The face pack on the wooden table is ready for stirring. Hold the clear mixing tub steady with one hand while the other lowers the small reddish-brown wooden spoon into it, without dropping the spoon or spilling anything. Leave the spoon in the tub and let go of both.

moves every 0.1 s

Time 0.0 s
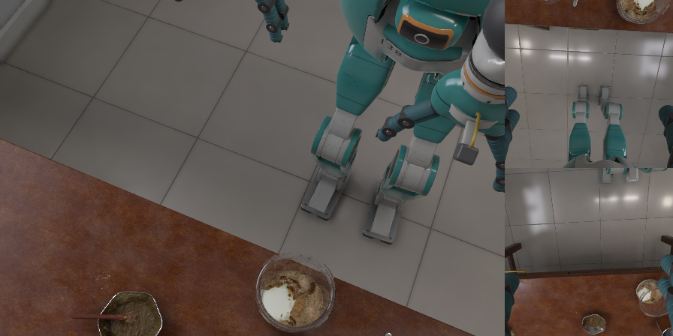C563 R497649385501600501592500460126t500425646i512574647m488574647e473596455 L563658334499600500408499540126t500575645i512426647m488426647e636612326

hold
R500502500 L500502500
R500507500e503503500 L500507500e498514495
R500512499501500500500e504508500 L500513499e496525491
R500516499e503514499 L500518499501500499500e495531490
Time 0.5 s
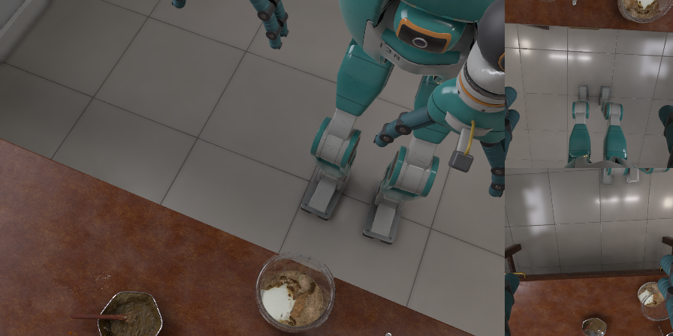C563 R497653385501600502592500460126t500425646i512574647m488574647e474598455 L563662334500600500408499540126t500575645i512426647m488426647e636618324

R499520499e501518500 L500520499e495532491
R500524500e500520500 L500524500e496535490
R500524500e500520500 L500524500e496533491
R500523500e499520500 L500523500e497530493
R500521500e499520500 L500521500e497528494
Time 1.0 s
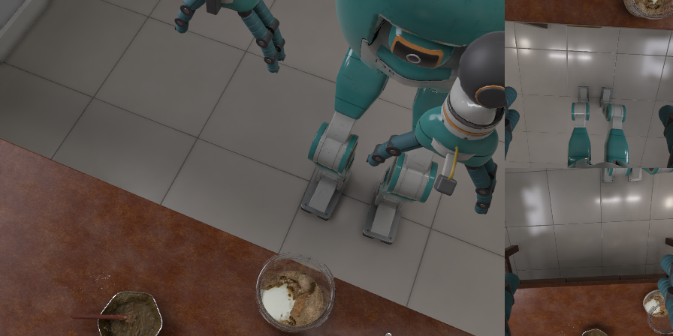C563 R497666385501600501592500460126t500425646i512574647m488574647e474608455 L563675334500600501409499540126t500575645i512426647m488426647e633635319

R500519500e499520500 L500518500e497526495
R500519500e499520500 L500519500e497526495
R500520500e499520500 L499521500e497526495
R500521500e499520500 L500522500e497527495
R500520500e499520500 L500520500e497526495
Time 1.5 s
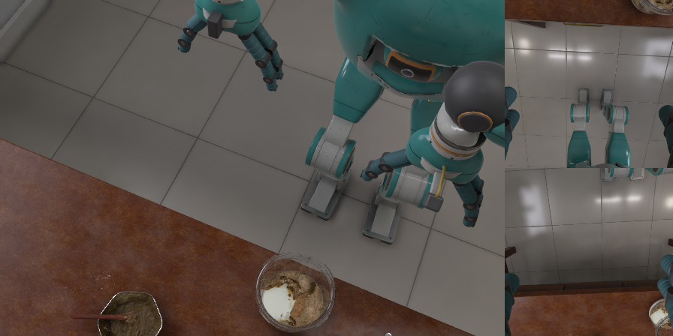C563 R497677385501600501592500460126t500425646i512574647m488574647e473619455 L563686334500600501408500540126t500575645i512426647m488426647e631650316

R500520500e499520500 L500520500e497526495
R500521500e499520500 L500521500e497526495
R500522500e499520500 L500521500e497526495
R500521500e499520500 L500521500e497526495
R500520500e499520499 L500520500e497526495
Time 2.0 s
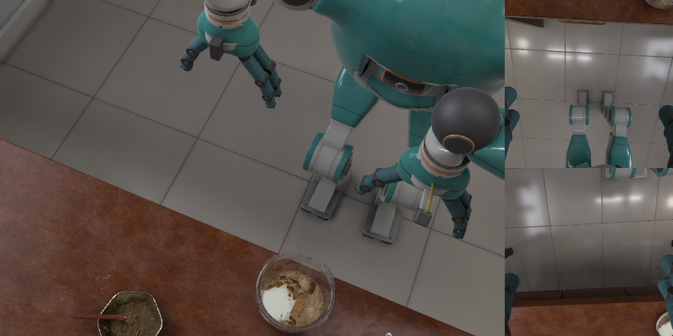C563 R497688385501600501592500460126t500425646i512574647m488574647e472630455 L563698334500600501408499540126t500575645i512426647m488426647e630664313

R500520500e499520499 L500520500e496526495
R500520500e499521500 L500520499e496526494
R500521500e499522500 L500521500e496527494
R500520500e499522500 L500520500e495527494
R500519500e500521500 L500519500499500500500e494527494
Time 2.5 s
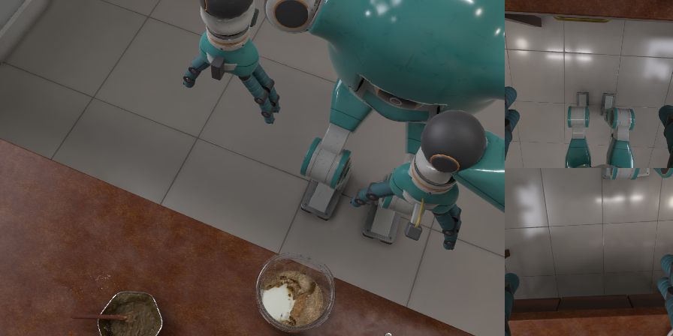C563 R497699385501600501592500460126t500425646i512574647m488574647e472642454 L563709334500600501408499540126t500575645i512426647m488426647e627679310

R500517501e501521501 L500517500e493526494
R501513501e502519502 L500513501e493523495
R501507501e504511503 L500507501e494516496
R500502501499500500500e504502503 Le497507498
hold
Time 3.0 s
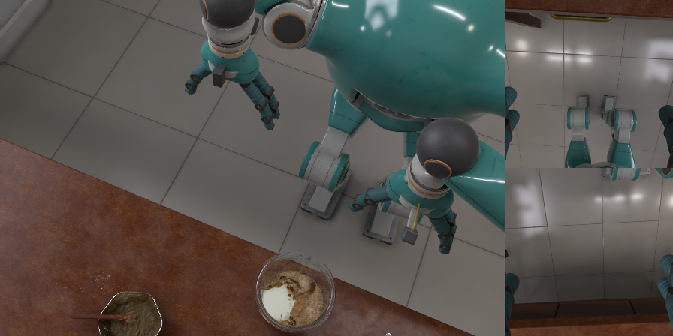C563 R497703385501600500592499460126t500425646i512574647m488574647e473649456 L563713334500600500408500540126t500575645i512426647m488426647e624688308

L500501500500500500500
hold
L500501500
hold
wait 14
R498500496501497501500t500505500i500495500m500495500 L499500498499502502500t500498500i500502500m500502500
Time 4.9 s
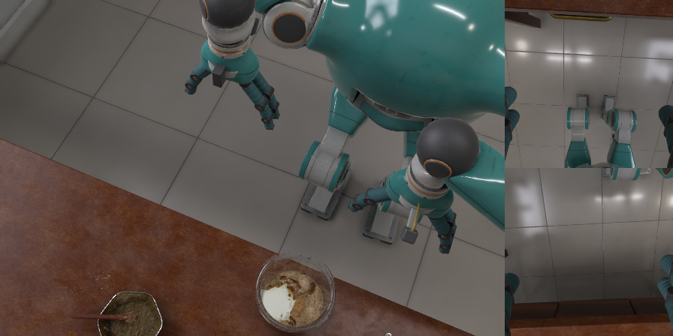C563 R497704385501600500592499460126t500425646i512574647m488574647e473649456 L563713335500600500408500540126t500575645i512426647m488426647e624688308

R495501491501493502500t500512500i500488500m500488500e496501489 L498500496498504504500t500495502i500504502m500504502e508497500
R492501486500489504500e492504483 L498500494497506506500t500497500i500503500m500503500e515492501
R489501482500486505500t500510499i500490499m500490499e492504481 L497500492496507508500t500495502i500504501m500504501e519491502
R488501480500485505500t500507499i500489499m500489499e494503479 L496500490495509509500t500500499i500500499m500500499e521493502
R487501478500484506500t500506500i500489500m500489500e494503479 L496500489495510510500t500496501i500502501m500502501e523494502
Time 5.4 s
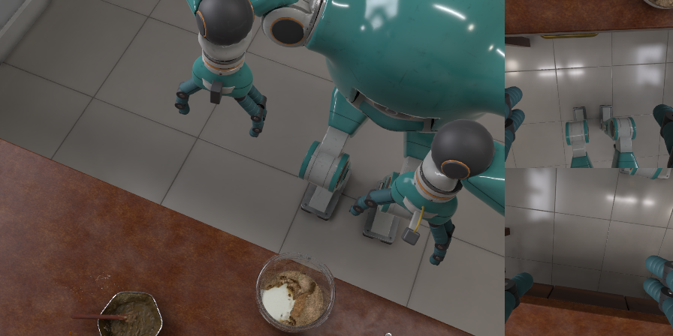C563 R492704378494600501598506480101t500440645i512558647m488558647e470650447 L561713331487599495414492551122t500570647i512431648m488431648e632685309

R486500478500483506500t500506500i500488500m500488500e495503480 L496500489495510510500t500502499i500498499m500498499e524496503
R487500478500482506500t500506500i500487497m500487497e496504481 L496500489495511511500e522501502
R487501478500483506500t500507500i500488494m500488494e497504483 L495500489495511511500
R486501478500483506500t500508500i500487487m500487487e499502485 L495500489495510510500
R486501479500483506500t500509499i500488487m500488487e499502485 L496501489495510510500
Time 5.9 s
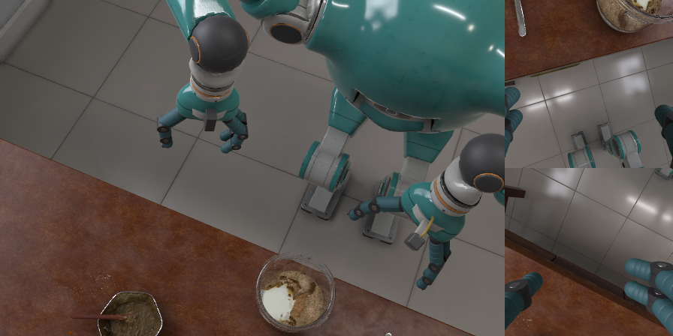C563 R484704366483599498598517512072t500449645i512538641m488538641e468651437 L558713325467594490429482568126t500572646i512429647m488429647e643687309

R487501479500483506500t500509496i500489490m500489490e498504485 L496500489495511511500
R487501478500483506500t500510492i500491495m500491495e499503487 L496500488495511511500e517517501
R487501478500483506500t500510488i500498498m500498498e501501488 L495501488494510510500e515518501
R487501479500483506500t500512488i500497500m500497500e499503489 L495501488494510510500
R486501479500483506500t500510491i500498500m500498500e496506489 L495500489495510511500
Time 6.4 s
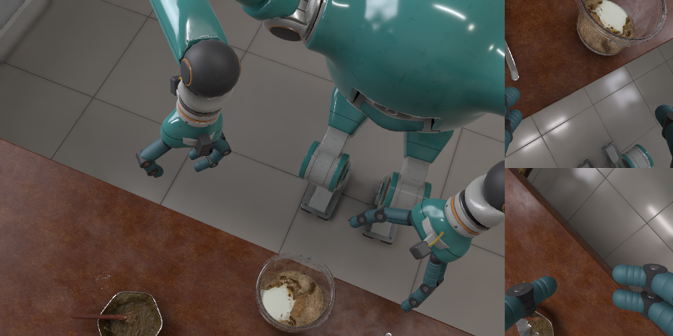C563 R476705354474596491586527543045t500465634i512527630m488527630e468653430 L555713318447584490448477582126t500572646i512429647m488429647e652694310

R486501479500483506500t500508495e497506490 L495500488495510511500
R486500479500483506500t500500502 L495501488495510510500
R486500478500483506500t500500503i500494498m500494498 L496501488495511510500
R487501478500483506500t500501500i500499500m500499500 L495500489495511511500
R487501479500483506500t500504498i500501500m500501500 L495501488495510511500
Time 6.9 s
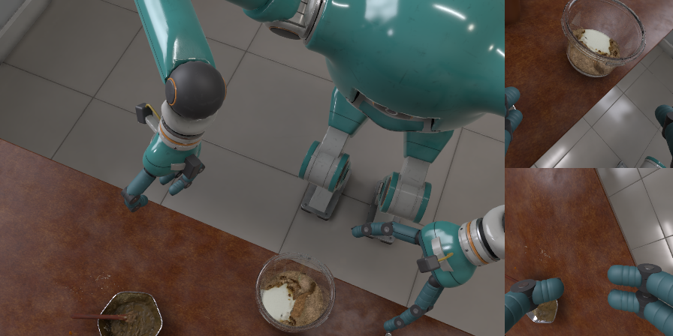C563 R468705342468593483565535567035t500471632i512522630m488522630e468654424 L551712312430571495470477593126t500572646i512429647m488429647e660702312

R486501479500483506500 L495501488495510510500
R486501479500482506500 L495500489495511510500
R486501479500482507500 L495500489495511511500
R486501479500483506500 L495501488495511511500
R486500478500483506500 L494502489494511511500
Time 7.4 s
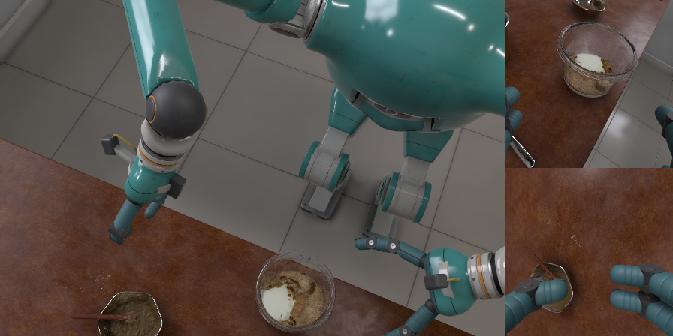C563 R460706330465590473536540584034t500474630i512525630m488525630e468656420 L549712306417556504493482598126t500572646i512429647m488429647e664710313

R486501479500483506500 L494504490494510511500
R486501479500483506500 L495507491495510510500
R486501479500483506500 L495509494495511510500
R486501479500483506500 L494512495495510511500
R486501479500483506500e496510491 L495514497495509510500
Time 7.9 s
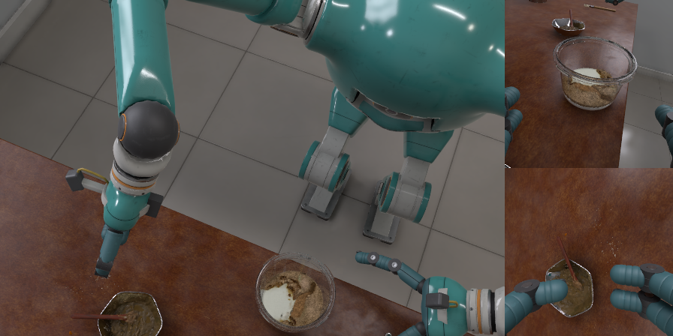C563 R452706319466586462503541591034t500474630i512525630m488525630e467659415 L545716302409539516515493599126t500572646i512429647m488429647e663723314

R485503478500483506500 L496514498495509508500
R484513477500485505500 L496511499496507506500
R485522477500488504500 L497508501498504505500
R489523483e498513489 L499504501
R493518490499498501500e495513493
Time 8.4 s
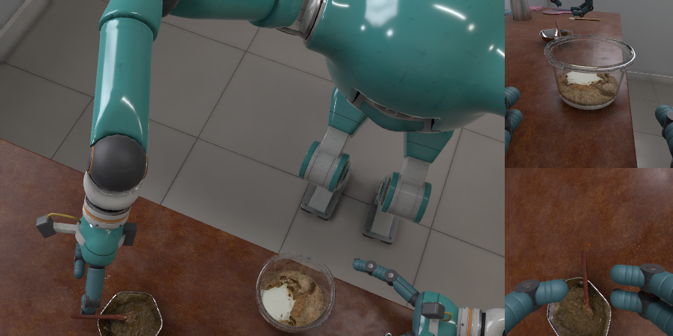C563 R445713307470584455478540589034t500474630i512525630m488525630e466665408 L544721302408530524525500597126t500572646i512429647m488429647e660732316

R497510496e496508497 L500500500
hold
L500500500500501500500
hold
L500500500
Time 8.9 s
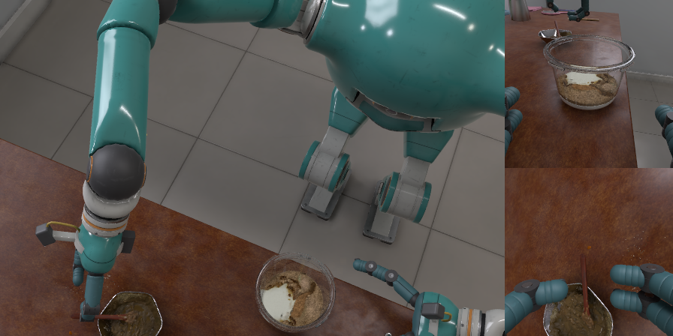C563 R444716306470584454478541589034t500474630i512525630m488525630e465667407 L544721302408530524526500597126t500572646i512429647m488429647e660732316

R500501499t500504499i500496500m500496500 L499501500t500496500i500504500m500504500
R500505496t500504499i500495500m500495500 L492502502t500495500i500505500m500505500
R499510492500501501500t500504500e500509491 L483504504i500505500m500505500
R499515488t500503500i500495500m500495500e496520487 L474505505t500497500i500505500m500505500
R498518487i500495500m500495500e493528486 L468506506i500505500m500505500
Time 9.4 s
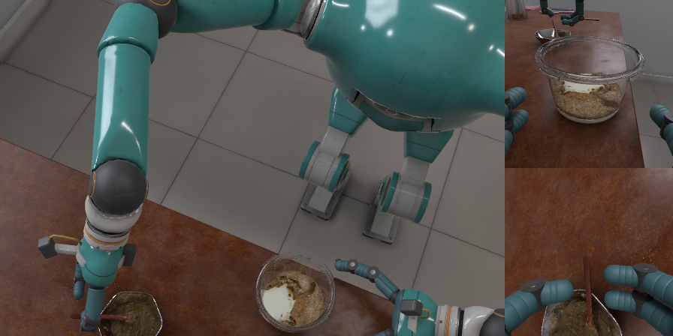C563 R444721302469583455478540589024t500479629i512520630m488520630e465671404 L535723304408530525526500597114t500566646i512436647m488436647e655733314

R496515490t500502500e492529490 L467504507t500498500i500504500m500504500
R495511494t500503500i500495500m500495500e494523493 L470503507t500498500i500504500m500504500
Rt500503500i500495500m500495500e496514497 L477502505t500497500i500504500m500504500
R500501499t500504500 L485501503t500497500i500504500m500504500
Rt500504500i500495500m500495500 L494499502t500497499i500504500m500504500
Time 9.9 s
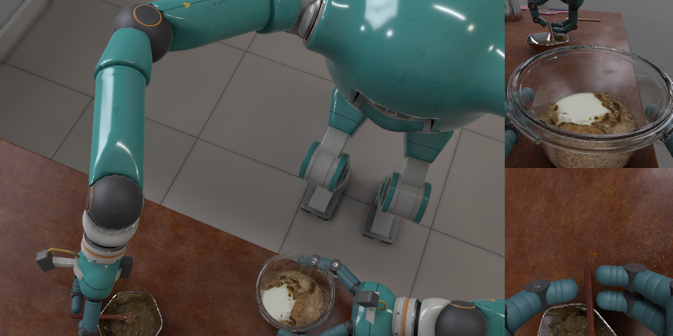C563 R442725300469583455478540589013t500483629i512513630m488513630e462681401 L523724307408530525526500597104t500562646i512442647m488442647e643734312

R500500500500501500500t500504500i500495500m500495500 L499500501t500497499i500505500m500505500
Rt500504500 Lt500497500
Rt500504500i500495500m500495500 Lt500496500i500505500m500505500
Rt500504500i500495500m500495500 L500500500t500499500i500499500m500505500
Rt500504500 Lt500501500i500499500m500505500
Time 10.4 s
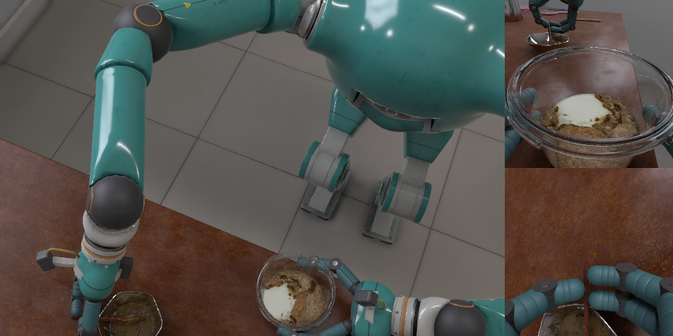C563 R442725300468583455479540589001t500488630i512506630m488506630e462681401 L523724307408530524526500597097t500560645i512444647m488447647e643734312

Rt500505500i500497500m500497500 Lt500498500i500502500m500501500
Rt500500499i500499500m500500499 Lt500493501i500505500m500503500
Rt500502498i500498499m500498499 Lt500490501i500507500m500504500
Rt500503497i500497497m500497498
Ri500497498 Lt500491501i500507501m500506501
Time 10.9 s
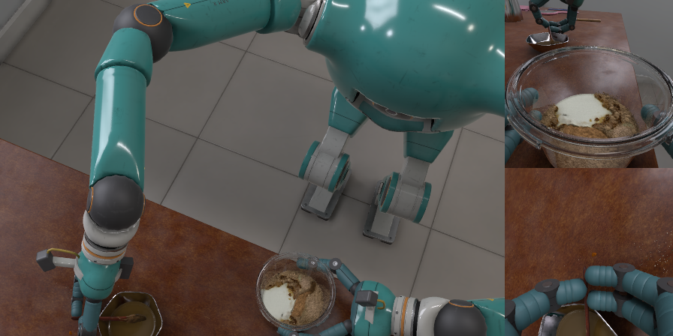C563 R442725300468583455479540589000t500490629i512505630m488505630e462681401 L523724307408530524526500597095t500558646i512446646m488448646e643734312

hold
R500499500
R500491499499499501500
R499481498499497502500
R500469498498495504500e501494501
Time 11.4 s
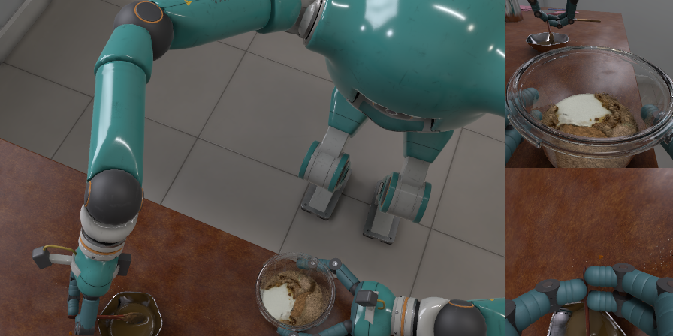C563 R442719299468582453475541588000t500490629i512505630m488505630e463680401 L523724307408530524526500597094t500558646i512446647m488448647e643734312

R505461497497492505500e501492503
R515464498495489507500e498490509
R525472500494487508500e495491513
R531482501494486509500e493495515
R534487502494485509500e492499514
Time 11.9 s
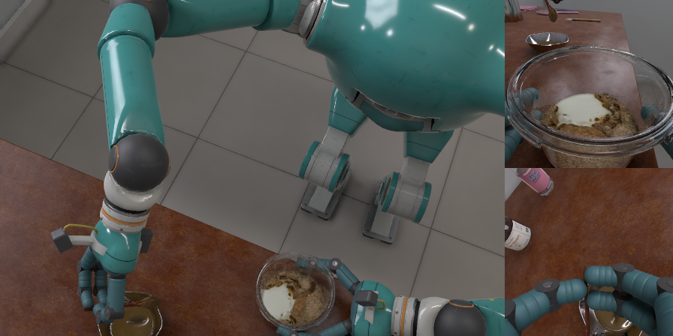C563 R453704298469572439451543576000t500490629i512505630m488505630e461676406 L523724307408530525526500597094t500558646i512446647m488448647e643734312

R535490502494485509500e494498511
R535490502494485509500e496496510
R535490502494485509500e497496509
R535491502494486509500e497499507
R535490502494486509500e498499505
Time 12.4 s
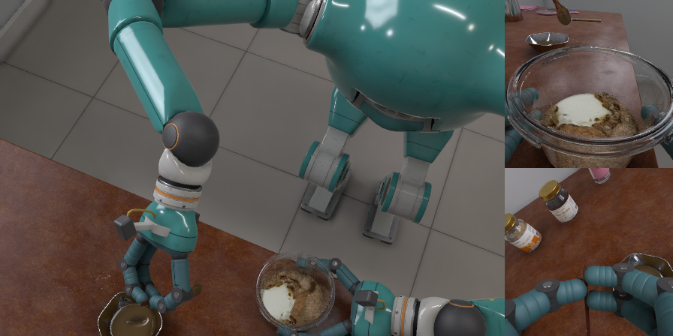C563 R473698299476560424425539554000t500490629i512505630m488505630e459675412 L523724307408530525526500597094t500558646i512446647m488448647e643734312

R535490502495485508500e498500504
R534490502495485509500
R534491502494485509500
R535490502494485509500
R534490502494486509500
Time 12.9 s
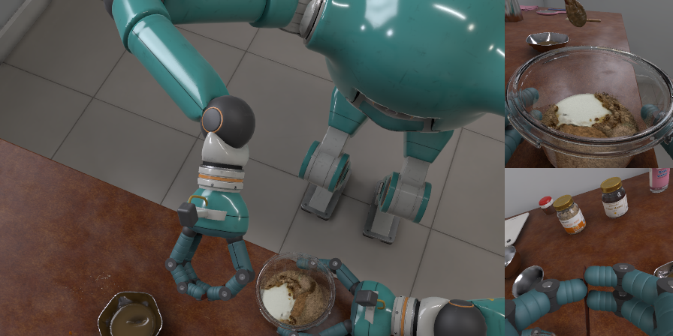C563 R492692299489548413408528527000t500490629i512505630m488505630e459674413 L523724307408530524526500597094t500558646i512446647m488448647e643734312

R535490502494486508500
R534491502494485508500
R534491501494485509500e502500496
R534491501494485509500e502501495
R533494503494485509500
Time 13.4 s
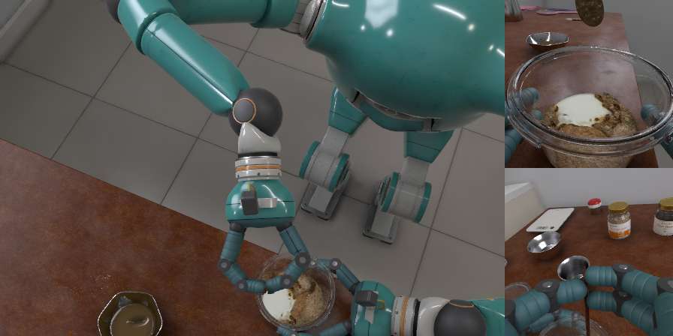C563 R511687299507538408401514498000t500490629i512505630m488505630e460673412 L523724307408530524526500597094t500558646i512446647m488448647e643734312

R530499505494486509500
R524511508494486509500
R518521510495487508500
R510523510497491505500
R505518508498494503500
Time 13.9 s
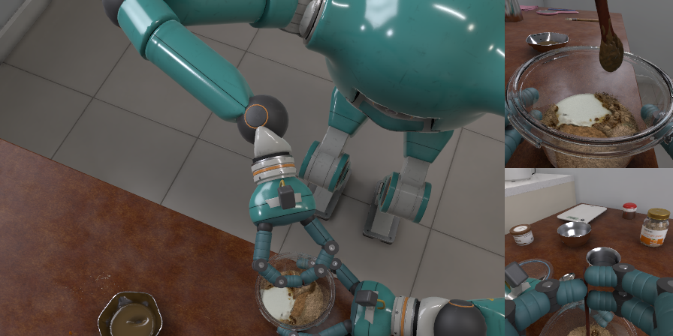C563 R521695304522532408403499477000t500490629i512505630m488505630e458675412 L523724307408530524526500597094t500558646i512446647m488448647e643734312

R501511505499497502500
hold
hold
hold
R500507499
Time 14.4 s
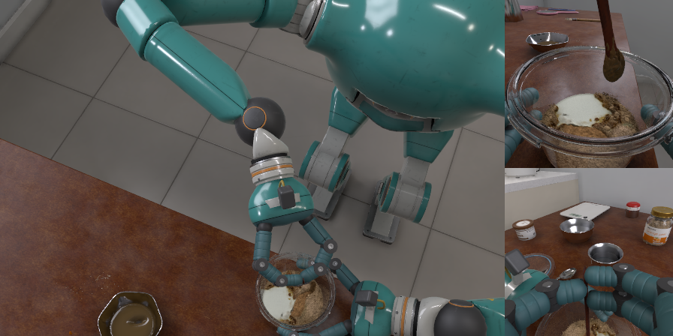C563 R521696304523532408403497475000t500490629i512505630m488505630e457676413 L523724307408530524526500597094t500558646i512446647m488448647e643734312

R500514499
R500520499
R501523500
R501520500
R500515500
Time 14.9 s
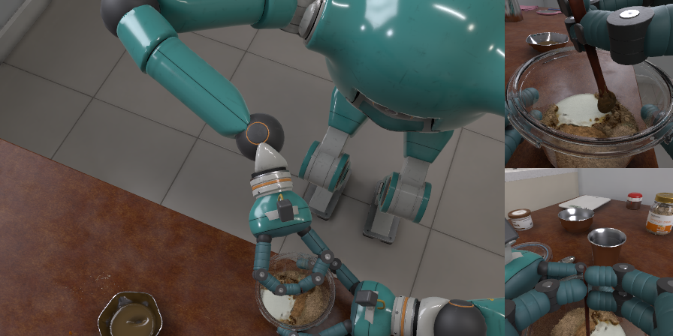C563 R521707304523532408403497475000t500490629i512505630m488505630e457680412 L523724307408530524526500597094t500558646i512446647m488448647e643734312

R500511500
R500509500
hold
hold
hold
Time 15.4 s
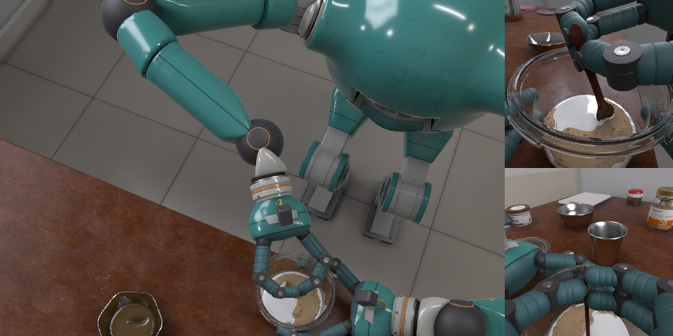C563 R521710304523532408403497475000t500490629i512505630m488505630e456682411 L523724307408530524526500597094t500558646i512446647m488448647e643734312

hold
hold
hold
hold
hold
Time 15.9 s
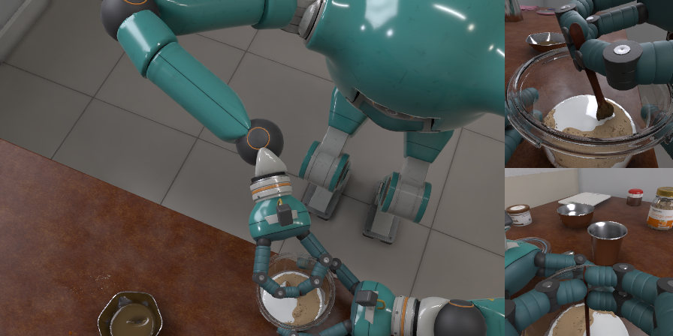C563 R521710304523532408403497475000t500490629i512505630m488505630e456682411 L523724307408530524526500597094t500558646i512446647m488448647e643734312

Rt500503499m500497498
Rt500501499i500499499m500499499
Rt500499500i500501500m500501500
Rt500498500i500502500m500502500
Rt500497500i500503500m500503500
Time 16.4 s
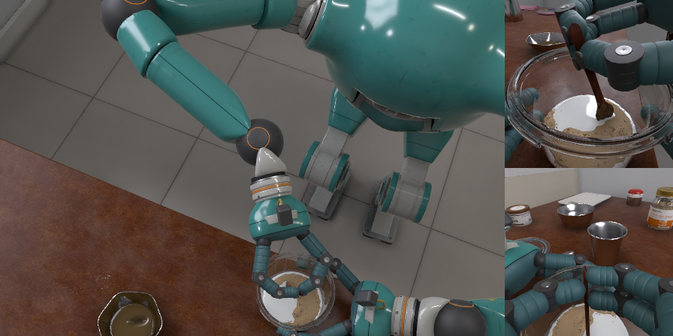C563 R521710304523532408403497475001t500488629i512506630m488506630e456682411 L523724307408530524526500597094t500558646i512446647m488448647e643734312

Rt500496500i500504500m500504500
Rt500496500i500507500m500507500
Rt500498500
hold
hold
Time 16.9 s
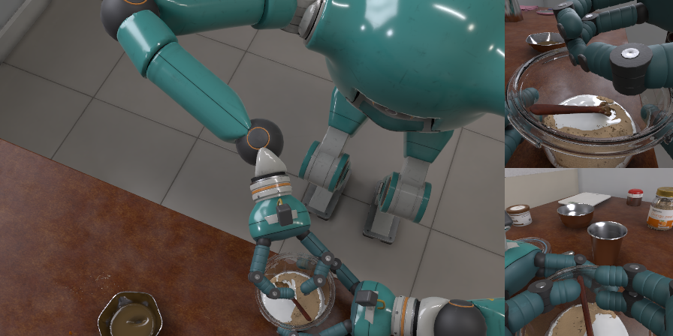C563 R521710304523532408403497475012t500484629i512513630m488513630e456682411 L523724307408530524526500597094t500558646i512446647m488448647e643734312

hold
R500496501e499501501
R499488502e499497504
R498478505e499492508
R498470508
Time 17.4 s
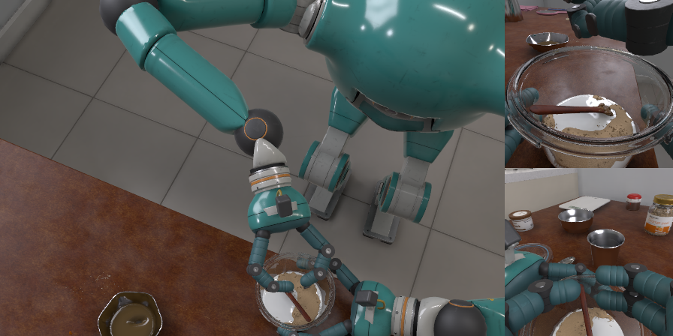C563 R521703306523532408403498475012t500484629i512513630m488513630e456680413 L523724307408530524526500597094t500558646i512446647m488448647e643734312

R496464514
R494462519
R494464522
R495468521
R495476517
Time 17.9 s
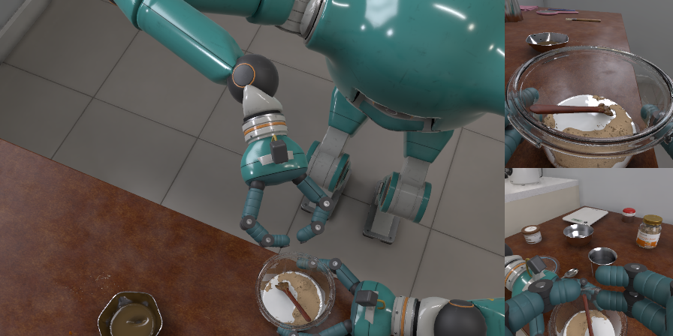C563 R518684316523532408403498475012t500484629i512513630m488513630e455674424 L523724307408530525526500597094t500558646i512446647m488448647e643734312

R496483512
R498490506
hold
hold
hold
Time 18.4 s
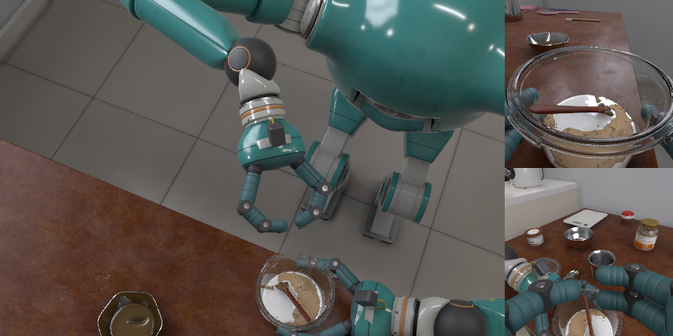C563 R518681318523532408403498475012t500484629i512513630m488513630e454673427 L523724307408530525526500597094t500558646i512446647m488448647e643734312

hold
hold
hold
hold
hold
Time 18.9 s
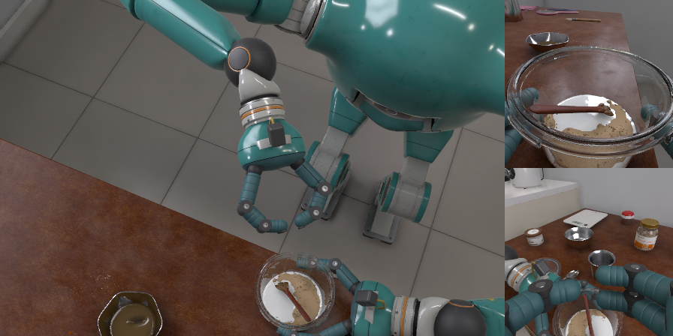C563 R518681318523532408403498475012t500484629i512513630m488513630e454673427 L523724307408530524526500597094t500558646i512446647m488448647e643734312

hold
hold
Lt500496500i500504500m500503500
Lt500499500i500500501m500500501
Lt500502500i500498500m500498500
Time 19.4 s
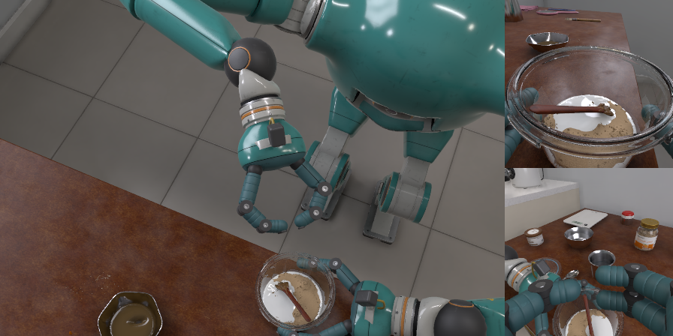C563 R518681318523532408403498475012t500484629i512513630m488513630e454673427 L523724307408530524526500597096t500559645i512445647m488447647e643734312

Lt500503500i500497500m500497500
Lt500504500i500496500m500496500
Lt500507500i500492500m500491500
Lt500513500i500485500m500484500
Lt500510501i500490501m500484500
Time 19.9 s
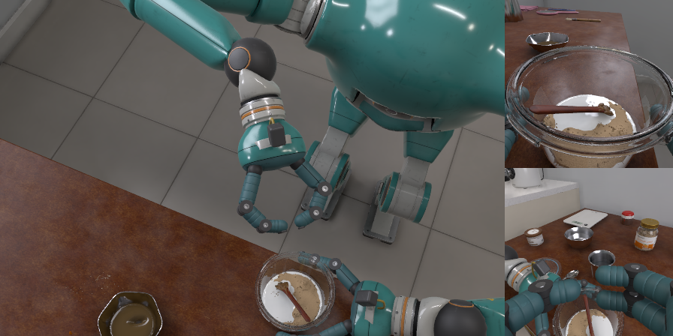C563 R518681318523532408403498475012t500484629i512513630m488513630e454673427 L523724307408530524526500597120t500570646i512432647m488434647e643734312

Li500490499m500489499
Lt500503500
hold
Li500499500
L504500499
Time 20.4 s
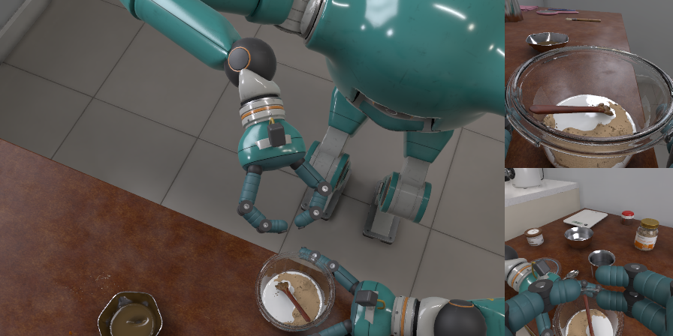C563 R518681318523532408403498475012t500484629i512513630m488513630e454673427 L523724307408530525526500597126t500575646i512426646m488426647e643734312

L511499497
L522498495
L533496492
L540492491e533494507
L542485490e533488507
